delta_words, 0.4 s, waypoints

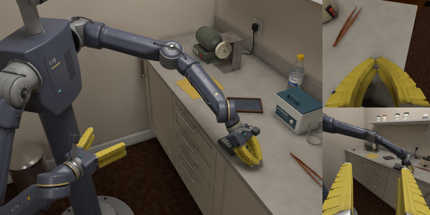R -213 722 793, 54 7 84, 84 3 -54, 110. L 323 956 882, 49 75 -44, -67 0 -74, 0. Camera 1854, -3 60 80, 100 5 0

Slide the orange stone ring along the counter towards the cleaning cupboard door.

R right 0 L left 2 down 2 away 1 cw 2 open 12
